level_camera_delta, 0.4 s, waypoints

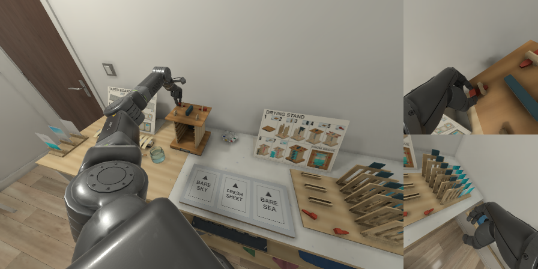R 521 411 -9, 0 100 0, 98 0 18, 34, tips 14 22 125, 23 71 125, 6 71 126, -10 40 66, -21 39 60. L -146 419 766, 0 100 -7, -31 -6 -95, 5, tips 16 -33 124, 16 -60 125, 7 -45 63, -10 -43 56, -22 -42 51. Base. Head 46 42. Camera 676, 0 67 75, 100 0 0

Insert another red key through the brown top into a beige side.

R501500500500501500501t500500500i500500500m500500500r500500500l499501499 L509500496500500501495t501486496i502514495m500501500r500500500l501501500 B500500500 E499500
